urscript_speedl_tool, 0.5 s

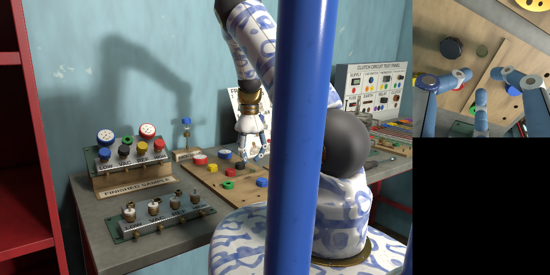R 137 346 923, 1 100 -1, 45 -2 -89, 30, tips 0 -23 146, 20 12 147, -20 11 147. Base. Camera 407, 0 29 96, 100 1 0

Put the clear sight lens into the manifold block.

speedl(in_tool([0.044, -0.021, 0.013, 0.00, -0.01, 0.12]), a=5)
rq_move(200)
set_thumb([0.000, 0.000, 0.000])
set_index([0.000, 0.000, 0.000])
set_middle([0.000, 0.000, 0.000])
set_base([0.000, 0.000, 0.000])
